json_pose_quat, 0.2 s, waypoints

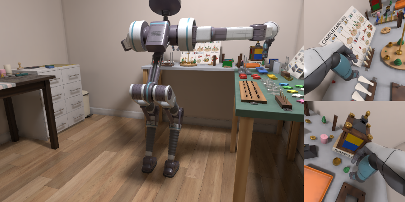R 767 -803 893, -9 2 -100, 99 -9 -9, 35, tips 22 30 153, 34 86 154, 9 86 154. L 816 69 964, -1 0 -100, -70 72 0, 30, tips 21 -33 153, 34 -83 154, 9 -83 154. Base. Camera -1533 -490 1032, 91 33 -26, 33 -94 -2
{"right": {"position": [0.767, -0.803, 0.893], "rotation": [0.038, -0.736, -0.675, 0.028], "gripper": 0.035, "thumb": [0.022, 0.030, 0.153], "index": [0.034, 0.086, 0.154], "middle": [0.009, 0.086, 0.154]}, "left": {"position": [0.816, 0.069, 0.964], "rotation": [0.004, 0.375, -0.927, 0.000], "gripper": 0.030, "thumb": [0.021, -0.033, 0.153], "index": [0.034, -0.083, 0.154], "middle": [0.009, -0.083, 0.154]}, "base": [0.000, 0.000, 0.000]}

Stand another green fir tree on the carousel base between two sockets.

{"right": {"position": [0.767, -0.806, 0.889], "rotation": [0.034, -0.736, -0.675, 0.029], "thumb": [0.022, 0.031, 0.153], "index": [0.034, 0.085, 0.154], "middle": [0.009, 0.087, 0.154]}, "left": {"position": [0.815, 0.069, 0.965], "thumb": [0.021, -0.032, 0.153], "index": [0.034, -0.084, 0.155], "middle": [0.009, -0.084, 0.154]}}
